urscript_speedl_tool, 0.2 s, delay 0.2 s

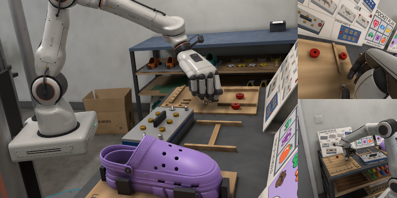R 163 399 1105, 1 100 1, 51 1 -86, 13, tips 24 42 155, 24 92 157, 9 62 105, -14 57 93, -31 55 85. Base. Camera 1224, -4 31 95, 99 11 0

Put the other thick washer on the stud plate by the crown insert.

speedl(in_tool([-0.003, 0.022, 0.009, 0.00, 0.00, 0.00]), a=5)
rq_move(230)
set_thumb([0.000, 0.000, 0.000])
set_index([0.000, 0.000, 0.000])
set_middle([0.000, 0.000, 0.000])
set_ring([0.000, 0.000, 0.000])
set_little([0.000, 0.000, 0.000])
set_base([0.000, 0.000, 0.00])
